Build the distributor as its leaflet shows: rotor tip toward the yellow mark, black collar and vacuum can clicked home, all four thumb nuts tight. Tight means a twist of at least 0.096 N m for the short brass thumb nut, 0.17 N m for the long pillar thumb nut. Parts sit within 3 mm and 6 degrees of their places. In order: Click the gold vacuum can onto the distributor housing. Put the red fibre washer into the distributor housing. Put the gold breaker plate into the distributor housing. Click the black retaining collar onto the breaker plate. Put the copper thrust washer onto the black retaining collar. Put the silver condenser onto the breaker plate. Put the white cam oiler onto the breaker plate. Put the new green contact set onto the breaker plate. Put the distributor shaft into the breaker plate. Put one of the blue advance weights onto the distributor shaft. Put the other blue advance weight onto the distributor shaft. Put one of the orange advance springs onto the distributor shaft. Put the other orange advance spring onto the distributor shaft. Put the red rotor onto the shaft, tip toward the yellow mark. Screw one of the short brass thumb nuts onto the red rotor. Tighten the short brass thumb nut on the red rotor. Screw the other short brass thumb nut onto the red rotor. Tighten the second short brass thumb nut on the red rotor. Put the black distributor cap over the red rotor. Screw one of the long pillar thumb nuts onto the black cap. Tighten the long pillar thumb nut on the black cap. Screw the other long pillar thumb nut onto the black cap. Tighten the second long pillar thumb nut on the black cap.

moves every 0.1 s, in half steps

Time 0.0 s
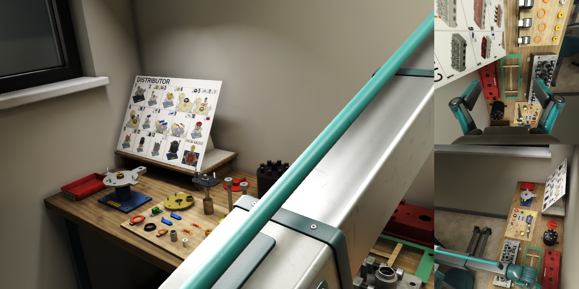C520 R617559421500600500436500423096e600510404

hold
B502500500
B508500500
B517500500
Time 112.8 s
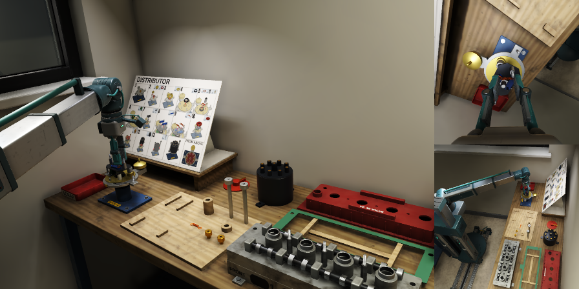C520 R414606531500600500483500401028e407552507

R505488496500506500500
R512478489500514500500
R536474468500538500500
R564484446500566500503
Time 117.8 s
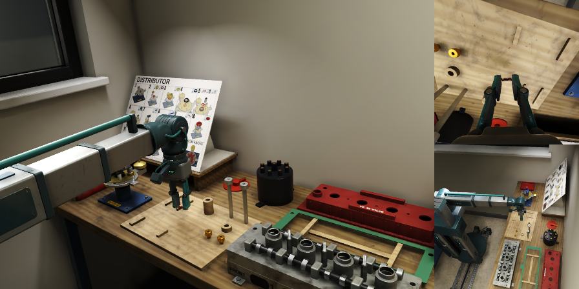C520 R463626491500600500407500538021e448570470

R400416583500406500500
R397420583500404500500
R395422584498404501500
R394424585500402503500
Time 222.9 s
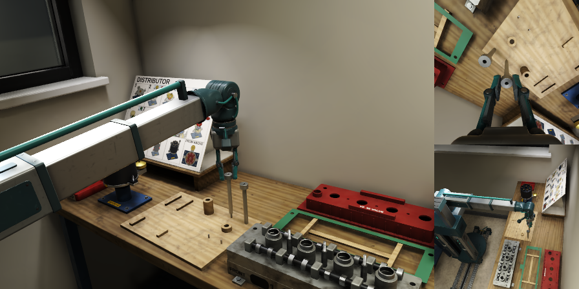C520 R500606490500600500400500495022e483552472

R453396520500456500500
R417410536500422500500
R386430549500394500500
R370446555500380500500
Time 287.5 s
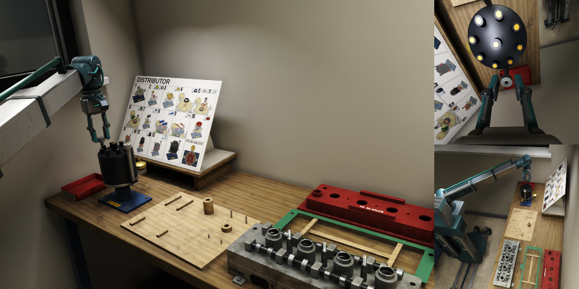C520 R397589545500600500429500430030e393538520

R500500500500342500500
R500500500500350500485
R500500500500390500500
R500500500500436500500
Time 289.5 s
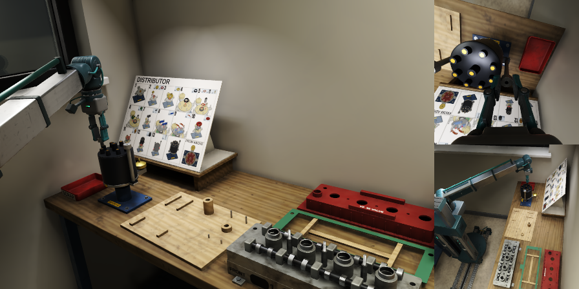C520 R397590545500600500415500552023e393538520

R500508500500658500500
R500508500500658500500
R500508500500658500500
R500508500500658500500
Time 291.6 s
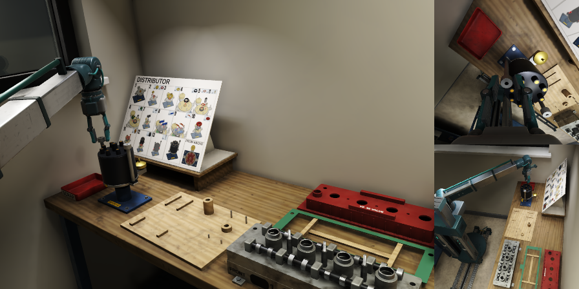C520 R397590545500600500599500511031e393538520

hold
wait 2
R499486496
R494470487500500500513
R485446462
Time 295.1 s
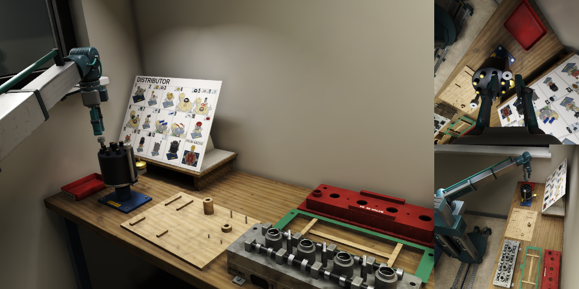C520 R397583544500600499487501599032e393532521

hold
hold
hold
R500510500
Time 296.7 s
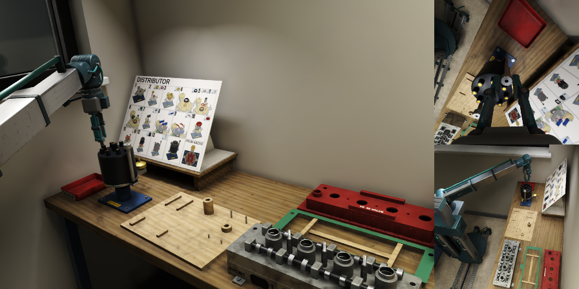C520 R397589545500600500511500599023e393537520

R500514500500642500500
R500514500500650500500
R500514500500652500500
R500512500500652500500
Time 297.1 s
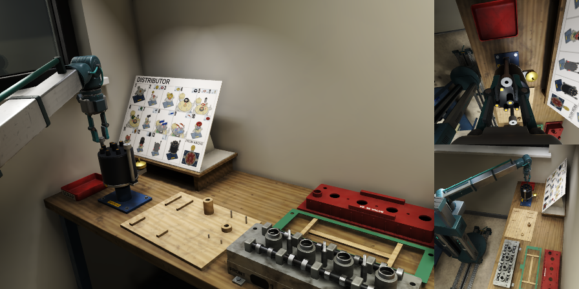C520 R397590545500600500577500564023e393538520

R500510500500646500500
R500508500500610500500
hold
hold
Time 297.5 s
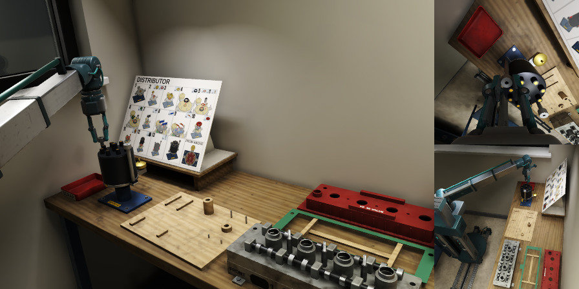C520 R397590545500600500599500515023e393538520

hold
hold
hold
R500504500500504500510
R500504500500504500508
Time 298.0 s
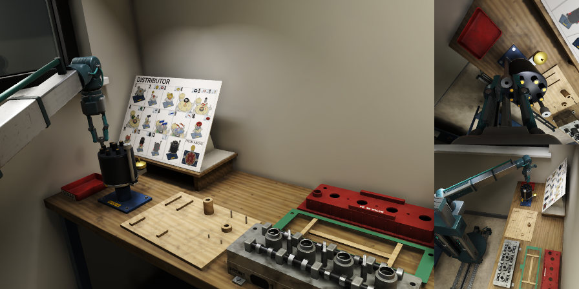C520 R397590545500600500599500512023e393538520

hold
hold
hold
hold
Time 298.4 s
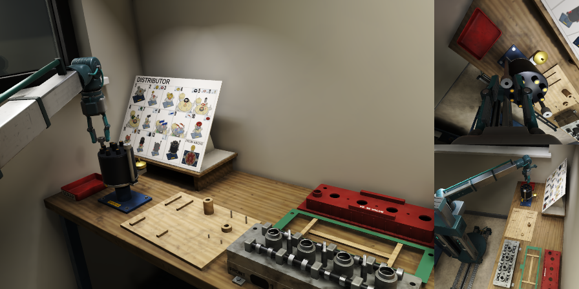C520 R397591545500600500599500511031e393538520

R499486496
R494470487500500500513
R484446461
R473428436500500500535
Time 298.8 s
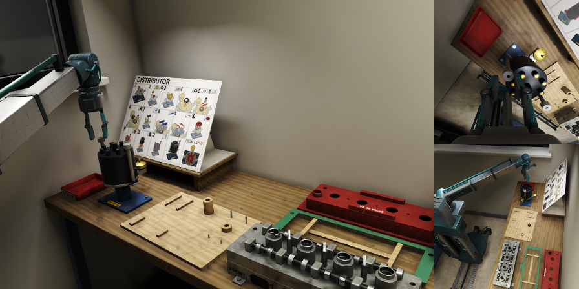C520 R396586542500600500599500511035e392535519

R461420407
R453422389500500500531
R450432379
R451446381
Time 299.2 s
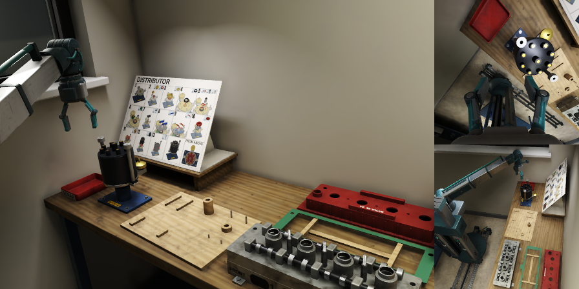C520 R389574525500600501599499511070e386525503

R461466401498500501500
R471484427
R483496459
hold
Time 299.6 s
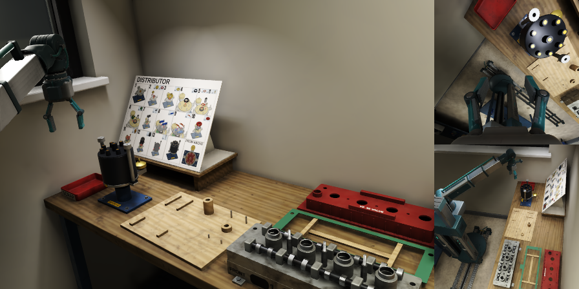C520 R384571514500600500599500511070e381522490

R496500493
hold
hold
hold
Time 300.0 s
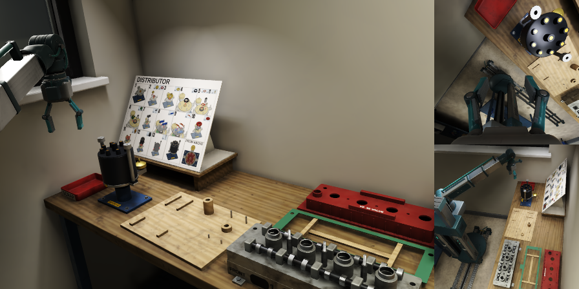C520 R384571513500600500599500511070e381522490

hold
hold
hold
hold
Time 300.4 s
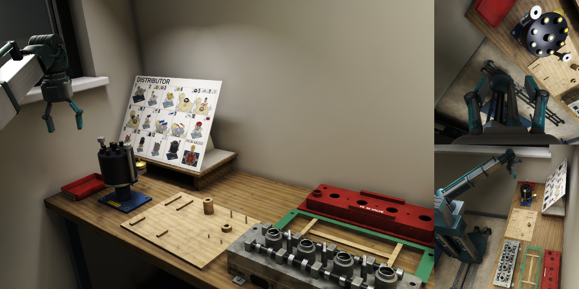C520 R384571513500600500599500511070e381522490

done
